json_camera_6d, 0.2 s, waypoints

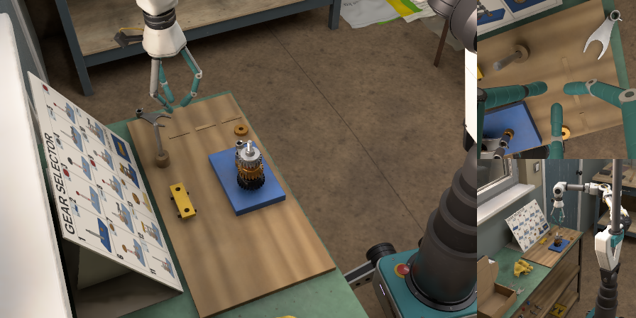R -137 -121 1189, 5 68 73, 45 -67 59, 23, tips 0 -20 199, 14 8 199, -14 9 199. Base. Camera 911, -4 -68 -73
{"arm": {"position": [-0.137, -0.121, 1.189], "rotation": [-0.891, -0.303, 0.339, 0.452, -0.667, 0.592], "gripper": 0.023, "thumb": [0.000, -0.020, 0.199], "index": [0.014, 0.008, 0.199], "middle": [-0.014, 0.009, 0.199]}, "base": [0.000, 0.000, 0.000]}

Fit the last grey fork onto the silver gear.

{"arm": {"position": [-0.219, -0.140, 1.275], "rotation": [-0.973, -0.139, 0.184, 0.227, -0.724, 0.651], "gripper": 0.028, "thumb": [0.000, -0.021, 0.200], "index": [0.018, 0.010, 0.200], "middle": [-0.017, 0.010, 0.199]}, "base": [0.000, 0.001, 0.000]}
